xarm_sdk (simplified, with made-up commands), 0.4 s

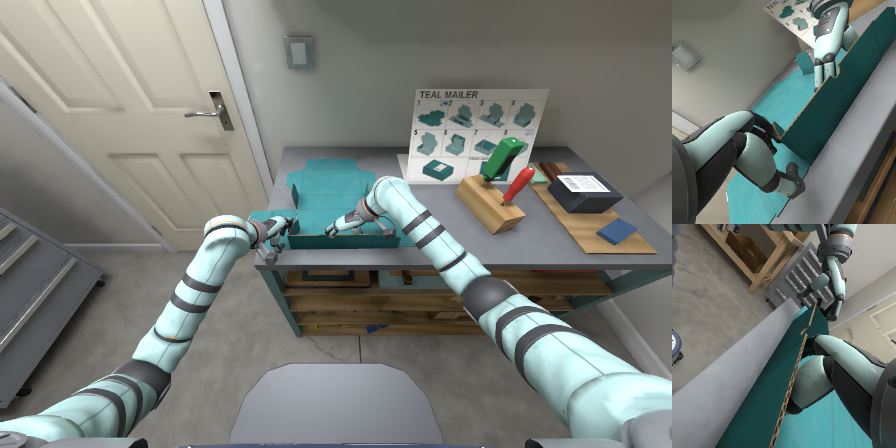R 485 -25 14, 1 1 -100, 2 100 1, 68, tips 13 -1 104, 18 80 105, 3 80 105. L 471 135 39, 12 -18 -98, -93 32 -17, 20, tips 13 -16 91, 14 -62 91, 5 -37 63. Base. Head 0 46. Camera 115 0 545, 63 0 -78, 0 -100 0
right.set_servo_cartesian([485.3, -25.3, 14.3, 179.3, 0.5, 178.8])
right.set_gripper_position(716)
right.move_thumb(12.5, -0.8, 104.5)
right.move_index(17.6, 79.8, 105.1)
right.move_middle(3.4, 79.6, 105.1)
left.set_servo_cartesian([470.6, 135.0, 39.4, -170.1, -7.4, -110.3])
left.set_gripper_position(216)
left.move_thumb(13.5, -16.2, 90.7)
left.move_index(13.6, -62.0, 91.3)
left.move_middle(5.2, -36.5, 62.5)
base.move(0.0, 0.0, 0.0)
head.move(0.1, 46.0)

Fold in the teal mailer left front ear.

right.set_servo_cartesian([484.1, -26.4, 5.3, 180.2, 0.0, 179.0])
right.set_gripper_position(722)
right.move_thumb(15.5, 0.1, 104.5)
right.move_index(17.6, 79.4, 105.1)
right.move_middle(5.3, 82.0, 106.3)
left.set_servo_cartesian([469.0, 106.2, 38.7, -172.6, -6.0, -103.2])
left.set_gripper_position(173)
left.move_thumb(13.8, -18.8, 90.6)
left.move_index(14.5, -58.0, 91.5)
left.move_middle(5.2, -36.5, 62.8)
head.move(0.2, 46.0)
